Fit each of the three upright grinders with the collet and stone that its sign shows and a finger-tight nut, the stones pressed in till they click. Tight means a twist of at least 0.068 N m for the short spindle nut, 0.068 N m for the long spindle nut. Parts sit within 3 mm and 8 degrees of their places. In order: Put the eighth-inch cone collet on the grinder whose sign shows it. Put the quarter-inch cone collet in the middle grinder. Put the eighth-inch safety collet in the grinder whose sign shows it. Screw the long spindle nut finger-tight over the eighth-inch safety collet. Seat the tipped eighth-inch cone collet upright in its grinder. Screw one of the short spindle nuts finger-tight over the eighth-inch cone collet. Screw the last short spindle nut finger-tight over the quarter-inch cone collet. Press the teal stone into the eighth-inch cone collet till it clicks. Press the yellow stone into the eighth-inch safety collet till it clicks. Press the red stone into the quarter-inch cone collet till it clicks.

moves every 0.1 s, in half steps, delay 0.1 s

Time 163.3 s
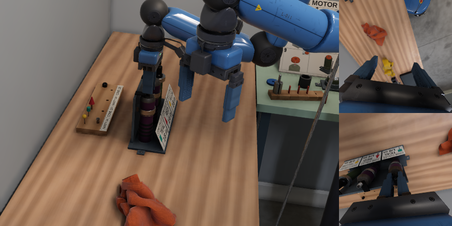C530 R493681590500600500461500408016e571642592 L521627474500600500575500434094e595590497

R500500500500600500500
R500500500500590500500
R500500500500578500500
R502498501500568500500
R502498501499552502500
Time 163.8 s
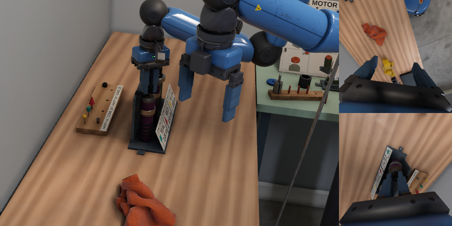C530 R493681590500600500406500466015e571642592 L521627474500600500575500434094e595590497

R502500501500534500500
R502500501500518500500
hold
hold
R501500502500502500511
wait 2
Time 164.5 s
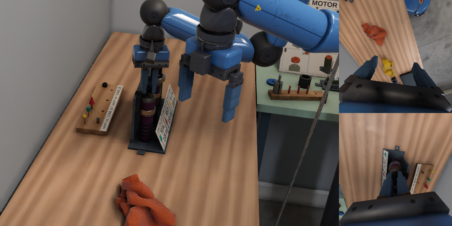C530 R493681590500600500402500481015e571642592 L521627474500600500575500434094e595590497

hold
hold
R500498500
hold
hold
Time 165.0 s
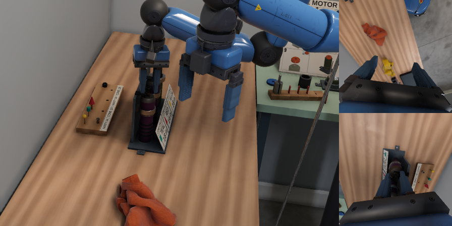C530 R493681591500600500402500482026e571642592 L521627474500600500575500434094e595590497

hold
R500488500500500500503
R499476502
R498458508500494508500
R492444519501486517500
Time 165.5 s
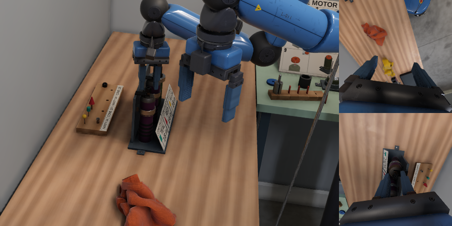C530 R493677591499600500402499481029e570642592 L521627474500600500575500434094e595590497

R482448540503472518500
R471462560505458510500
R462476576508448502500
R458486585509444498500
R455492587508442494500
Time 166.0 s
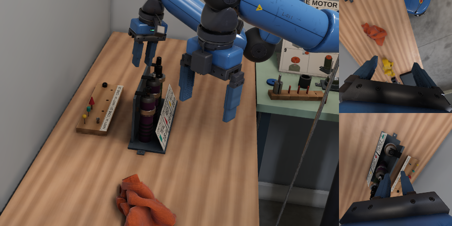C530 R485666608489599501419491443029e563640597 L521627474500600500575500434094e595590497

R456496585505442489500
R457496587504442487500
R459498588500440485500
R459498588501440490500
R457498587501442496500
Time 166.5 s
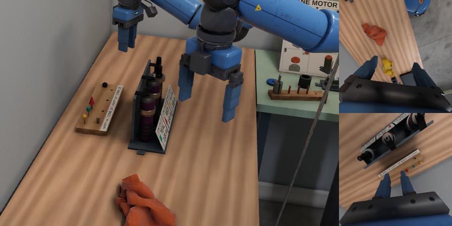C530 R472665632500600500462500408029e545629609 L521627474500600500575500434094e595590497

R457498587500442500500
R457498587499442502500
R458498584501444502500
R460498578502446501500
R466500565502454501500
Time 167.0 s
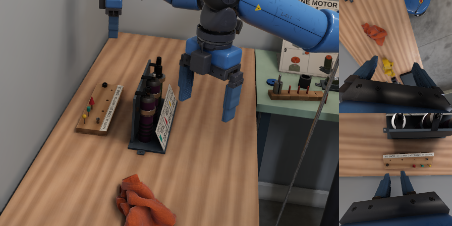C530 R460665656501600499515499401029e532614622 L521627474500600500575500434094e595590497

R474500553501464502500
R483498535501476502500
R490498518502486501500
R496500507
hold
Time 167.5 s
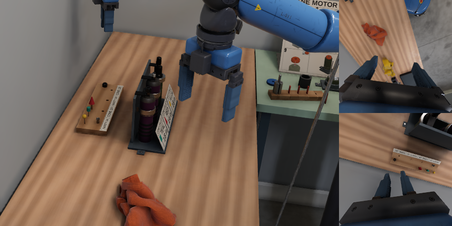C530 R456665665500600500535500406029e527605627 L521627474500600500575500434094e595590497

hold
hold
R500506500 L500506500
R500518500e500516500 L500518500e500518500
R500530500e500534500 L502530501e500534500
R500540500e500542500 L502540501e500542500
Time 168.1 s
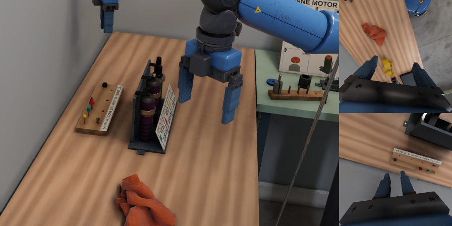C530 R456668665500600500534500406029e527609627 L521630474500600500575500434094e595594497

R498548499e499540502 L500548500e502544501
R500548500e500540500 L500550500e502544501
R502542501e500540500 L500542500e500540500
R502538501e500540500 L500538500e500538500
R500538500e500540500 L500538500e500540500
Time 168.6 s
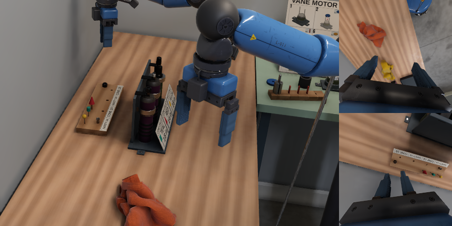C530 R456681665500600500534500406029e527620627 L521643474500600500575500434094e595606497

R500538500e500542500 L502538501e500542500
R500540500e500542500 L500538500e500542500
R500542500e500542500 L500542500e500542500
R500542500e500542500 L500544500e500542500
R500540500e500542500 L500540500e500542500
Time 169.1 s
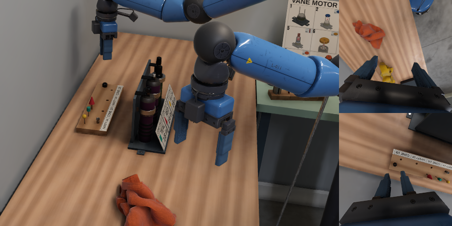C530 R456693665500600500534500406029e527632627 L521654474500600500575500434094e595618497

R502538501e502544501 L502538501e500542500
R502540501e502542501 L502540501e500542500
R500536500e500540500 L500536500e500538500
R500526500e500540500 L500526500e498534499
R501512498e500524500 L500512500
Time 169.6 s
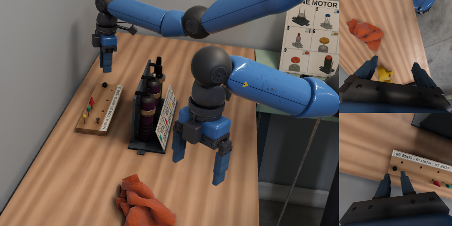C530 R456703665500600500534500406029e527643627 L521665474500600500575500434094e595629497

hold
hold
hold
hold
R500502500
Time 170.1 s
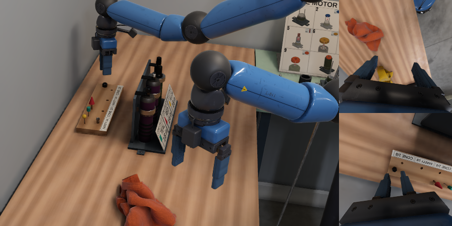C530 R456704664500600500534500406029e527644627 L521666474500600500575500434094e595629497

R499512502
R501524502
R501538504
R501550504 L502500501
R501544502
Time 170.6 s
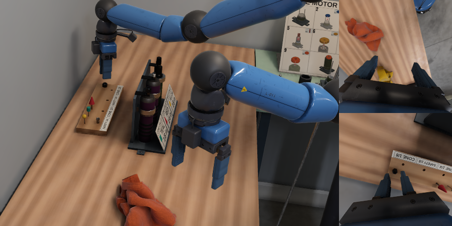C530 R456711665500600500534500406029e526642628 L521666474500600500575500434094e595629497

R499530502
R499518502
R500508500
R500502500
hold
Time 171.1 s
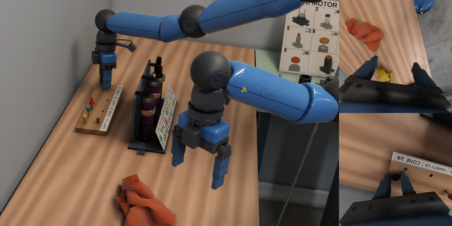C530 R456717665500600500534500406029e524640629 L521666474500600500575500434094e595629497

hold
R500500500500500500480
hold
hold
R502498501
hold
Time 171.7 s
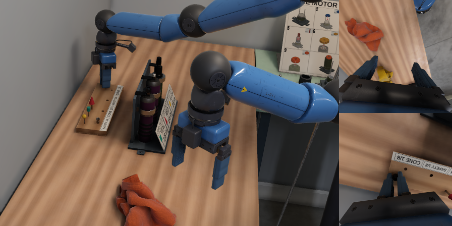C530 R456717665500600500534500406015e525640629 L521666474500600500575500434094e595629497

hold
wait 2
R500496500 L500496500
R500488500e500490500 L500488500e500488500
R500474500e500474500 L500476500e500476500
R500462500e500464500 L502462499e500464500
